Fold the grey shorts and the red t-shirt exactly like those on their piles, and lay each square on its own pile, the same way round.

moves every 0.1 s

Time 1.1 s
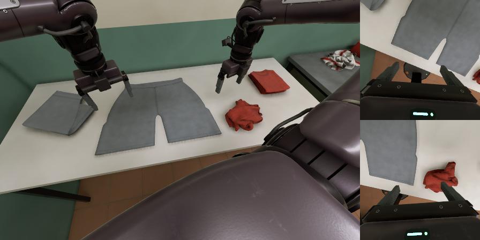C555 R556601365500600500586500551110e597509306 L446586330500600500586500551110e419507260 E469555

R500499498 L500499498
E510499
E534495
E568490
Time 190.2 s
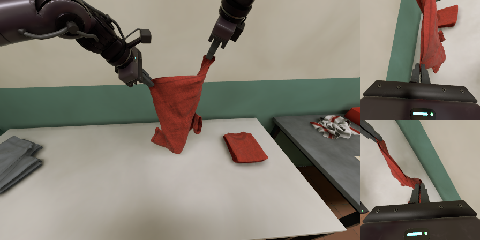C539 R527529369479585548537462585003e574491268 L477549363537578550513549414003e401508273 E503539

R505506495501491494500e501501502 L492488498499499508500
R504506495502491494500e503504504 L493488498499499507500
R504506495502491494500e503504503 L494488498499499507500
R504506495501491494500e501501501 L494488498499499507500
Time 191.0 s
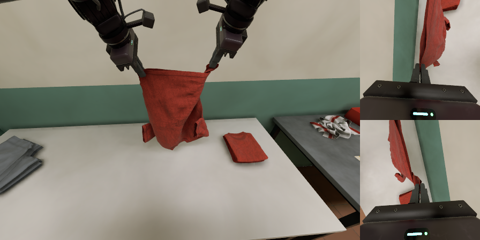C539 R530535367482587546508455589003e578491267 L471540363519586548506548412003e412497271 E503539

R503504496502494496500e503504504 L496492497500499505500
R503504496501494496500e504505506 L497492498500499504500
R503504496501495496500 L498493498500499504500
R503503497501496497500 L499494498500500504500
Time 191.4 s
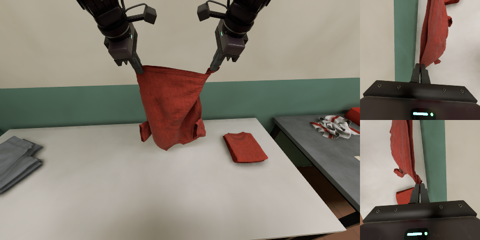C539 R531537365483587546497453588003e579492268 L470538362513587548505548412003e416494270 E503539

L499496498
hold
hold
hold
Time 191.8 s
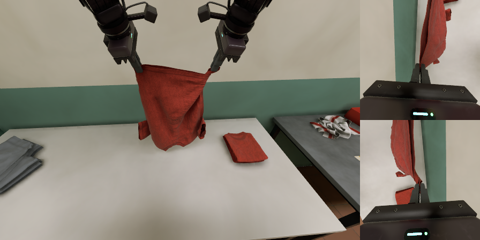C539 R531537365483587546496453588003e580492267 L470537362512587548504548412003e417494270 E503539

R500500499
L501499498500500500500
R501500498500499500500
R501500498
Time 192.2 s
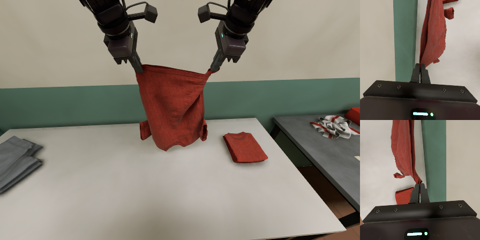C539 R531537365483587546496453588003e580492267 L470537362512587548504547412003e417494270 E503539

L500500499500500500500
hold
hold
L500499498
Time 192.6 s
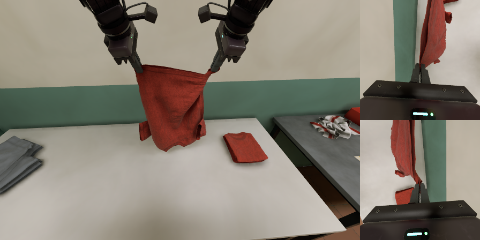C539 R531537365483587545496453588003e580493267 L470537362512587547504547412003e417494270 E503539

hold
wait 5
R500502498500499501500 L500498499
R500504498499499503500 L501497499
R501506499498498505500 L501496499
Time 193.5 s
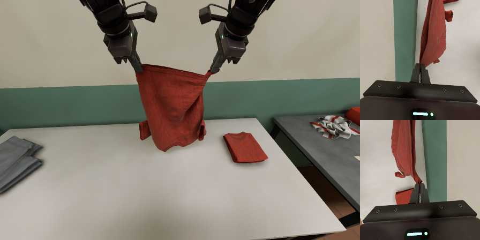C539 R531538365482587545496453588003e582493268 L470537362512587547504547412003e418494270 E503539

R501507499498497506500 L501496499500501499500
R499507498499497506500 L502496499
R498508498499497506500 L501495499
R498509498498497507500 L501495498
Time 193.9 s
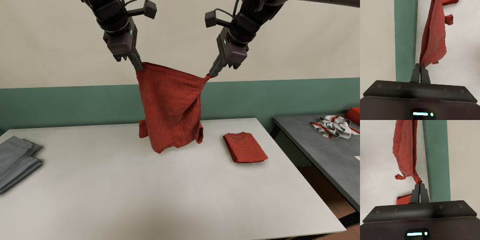C539 R530542365473587542496455589003e587497269 L470535363513587547504547412003e418493270 E503539

R497509499497496508500 L501494499501500499500
R497510499497496508500 L501494499
R496511498498496508500 L501494499501501499500
R495511498498496508500 L501494499
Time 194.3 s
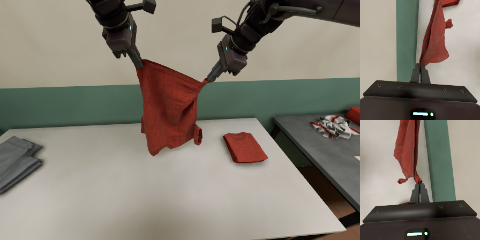C539 R529547365459584536496459591003e593502272 L471533363514587548504548412003e418493270 E503539

R495512498497496509500 L501494499500501499500
R494512498497496510500 L501494499
R494512498497496509500 L501493500501501499500
R493512498497495509500 L501493500
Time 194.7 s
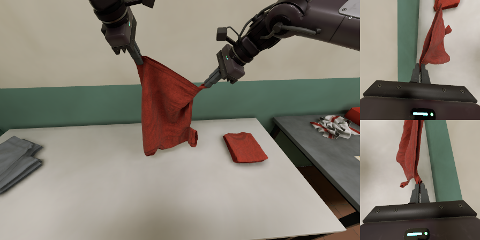C539 R526552365446578530497462593003e599509274 L471530363516586548504548412003e419493270 E503539

R492513498497495510500 L500493499500500499500
R491513498497496510500 L501493499500500499500
R492513498497496510500 L501493499501501499500
R490512497496496511500 L501493499501501499500
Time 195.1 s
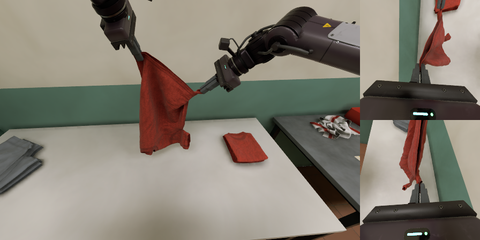C539 R522558365433571522496466594003e603518277 L472528364517586548504549413003e419492270 E503539

R489512497496497511500 L500493499
R488512497496497511500 L501494499500501499500
R487513497496497511500 L501494499501501498500
R486513497496497511500 L501493500
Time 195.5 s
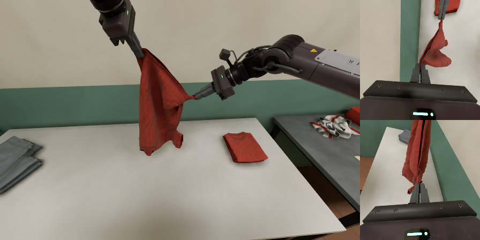C539 R517564365421559515496472596003e606527280 L472525364520585549504549413003e420492270 E503539

R484512496497497511500 L500493499
R484511496497497510500 L501494499500501499500
R485511496497497510500e498519508 L501494499
R484511496497498510500e496519508 L500494499
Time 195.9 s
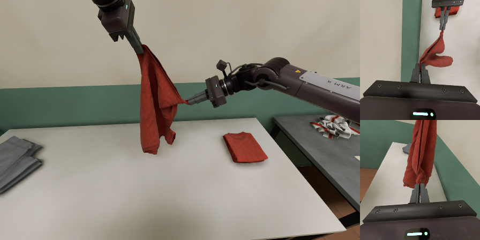C539 R511569364413548509496475597003e606536283 L472523364521585549504549413003e421492270 E503539

R484511495497498509500 L500494499501500499500
R485509496497498508500 L500495499
R485508496497498507500 L500495499500501499500
R486508496497498507500 L500495499500501499500
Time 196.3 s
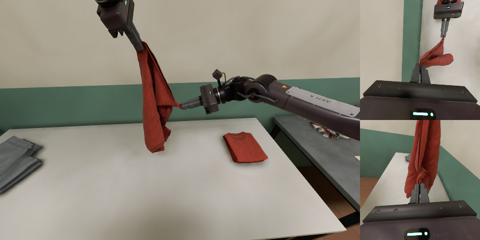C539 R505573363407536504496479598003e605544286 L473521365522584549504550413003e422491269 E503539

R487508496498498507500 L500496499
R489507497498498506500 L501496499e504499499
R491506497498499504500 L501496498501500499500
R495503498499499502500
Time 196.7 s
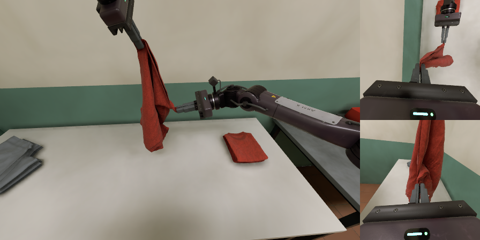C539 R499577362404527500495482598003e604550288 L473520365523584549504550413003e422491268 E503539

R498500498
R500499498500500500500
hold
hold
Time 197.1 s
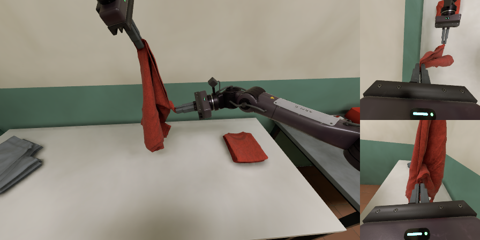C539 R499577361403526500495483598003e604551288 L473519365523584550505550414003e422491269 E503539

R500500499500500500517
R500501499500500500536
R501501498
R502500498500500500538
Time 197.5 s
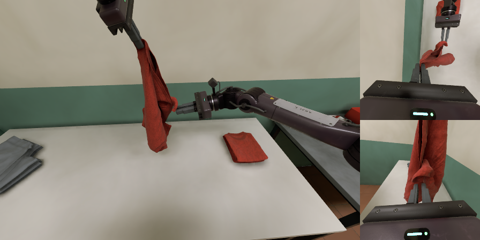C539 R499578361403525500495483598016e604551288 L473519365523584550505550414003e422491269 E503539

R504499497501500501500
R508500497501499502500
R514502497500499502500
R520504498500500503500
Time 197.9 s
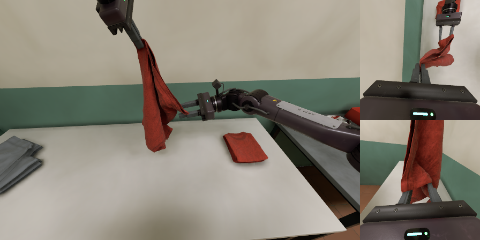C539 R502578361403523499495482598041e606553286 L473519365523584550505550414003e422491269 E503539

R526505497500500503500
R530505497500499503500
R534505497500499503500
R534507496499499503500
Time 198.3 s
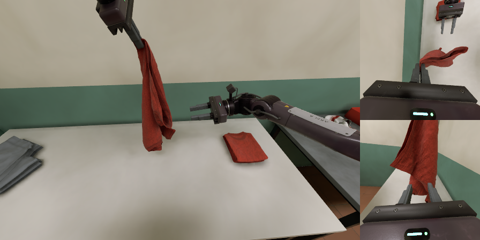C539 R515581360402519499495482598041e611555282 L473519365523584550505550414003e422491269 E503539

R522504497
hold
R499499499
hold
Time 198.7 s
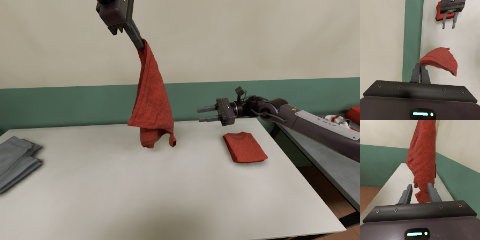C539 R521582360401517498495483598041e612556280 L473519365523584550505550414003e421491269 E503539

hold
hold
R499499498
R498498498
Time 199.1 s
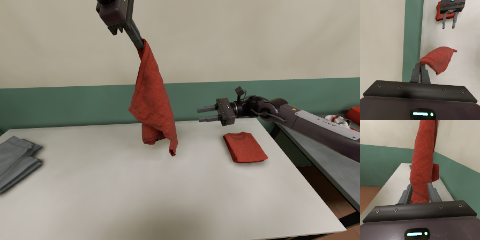C539 R521582360402517498495483598041e613556280 L473519365523584550505550414003e422491269 E503539

hold
R499499498
hold
hold
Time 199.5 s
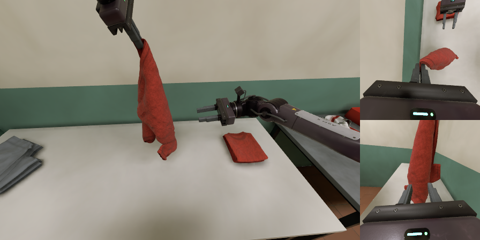C539 R521582360402517498495483598041e613556280 L473519365523584550505550414003e422491269 E503539

hold
hold
hold
hold
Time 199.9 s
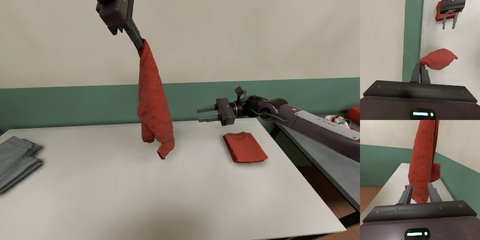C539 R521582360402517498495483598041e613556280 L473519365523584550505550414003e422491269 E503539

hold
hold
hold
hold
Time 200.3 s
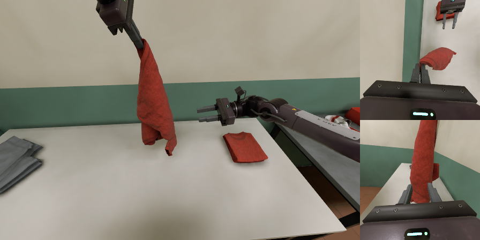C539 R521582360402517498495483598041e613556280 L473519365523584550505550414003e422491269 E503539

hold
hold
hold
hold
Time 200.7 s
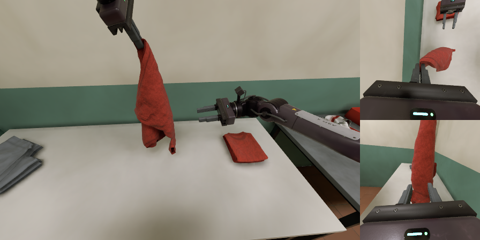C539 R521582360402517498495483598041e613556280 L473519365523584550505550414003e422491269 E503539

hold
hold
hold
hold
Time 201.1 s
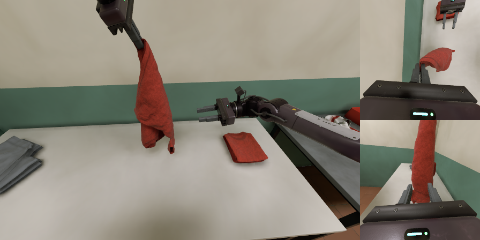C539 R521582360402517498495483598041e613556280 L473519365523584550505550414003e422491269 E503539

hold
hold
hold
hold
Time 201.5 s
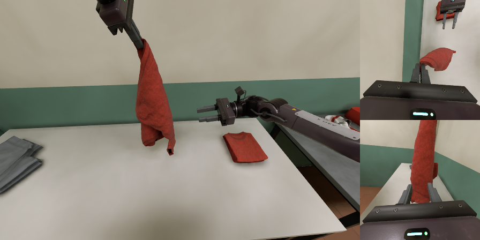C539 R521582360402517498495483598041e613556280 L473519365523584550505550414003e422491269 E503539

hold
hold
hold
hold
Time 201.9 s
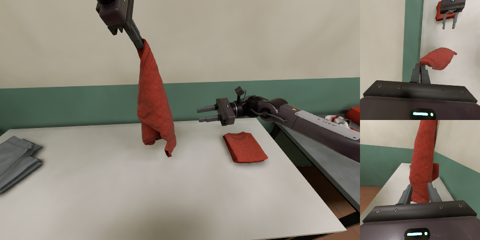C539 R521582360402517498495483598041e613556280 L473519365523584550505550414003e422491269 E503539

hold
hold
hold
hold
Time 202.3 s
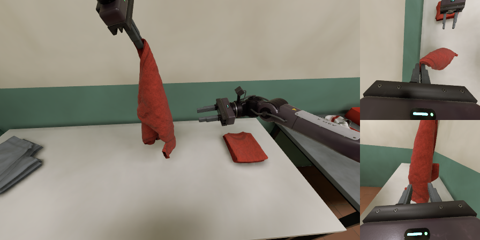C539 R521582360402517498495483598041e613556280 L473519365523584550505550414003e422491269 E503539

hold
hold
hold
hold
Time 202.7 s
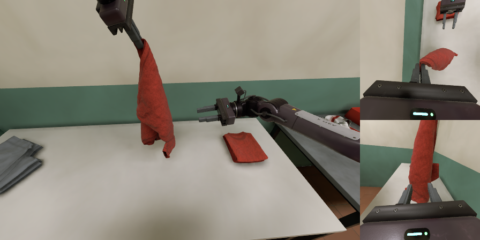C539 R521582360402517498495483598041e613556280 L473519365523584550505550414003e422491269 E503539

hold
hold
hold
hold
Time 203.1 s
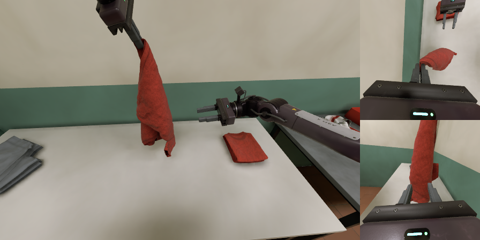C539 R521582360402517498495483598041e613556280 L473519365523584550505550414003e422491269 E503539

hold
hold
hold
hold
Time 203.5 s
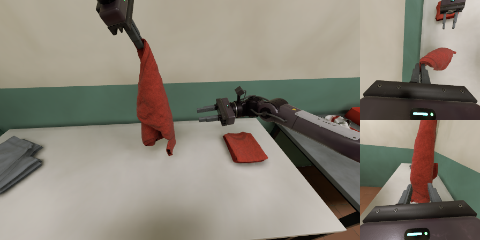C539 R521582360402517498495483598041e613556280 L473519365523584550505550414003e422491269 E503539

hold
hold
hold
R500499498500501500500 L500499499500499499500
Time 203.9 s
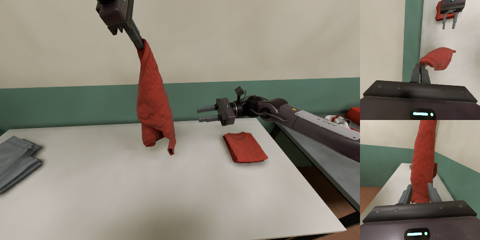C539 R521582360402517498495483598041e613556280 L473519365523584550505550414003e422491269 E503539

R500500497500502500500 L501499500499496498500
R500500496500503500500 L501499500499495498500
R500500496500503501500 L502500499499495498500
R500500496500504501500 L502500499499494497500
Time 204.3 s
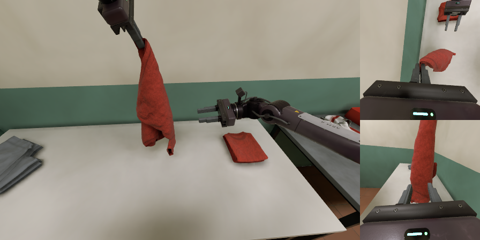C539 R521582359401517502499483599041e615557278 L474519365523584550512548413003e423491270 E503539

R499500496500504500500 L502499500499493496500
R499500496499504500500e504499497 L501499500499493496500
R499501495499504501500 L501499500499493497500
R500500495500504501500 L502499500499492496500
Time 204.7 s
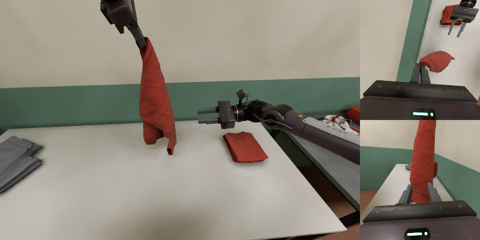C539 R521582357402516508505484599041e617556274 L475519366522583551524546414003e424491271 E503539

R500500495500504500500 L503499500499491496500
R500500495499504500500 L502500500498491496500
R499500495499505501500 L502499500498491495500
R499501495500505501500 L503499501499491495500
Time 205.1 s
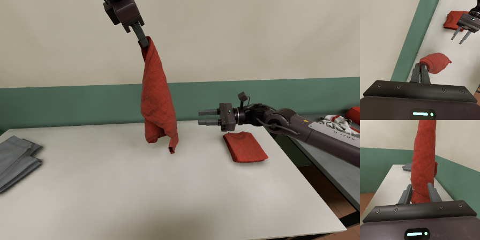C539 R521582356402515514512485598041e620557271 L476519367520583551538542417003e426491272 E503539

R500501495500505501500 L503500501499490495500e505498504
R500500495499505501500 L503500500498490495500
R500501494499505500500 L503499500498490495500e509497501
R499501494499505500500 L502499500498490495500
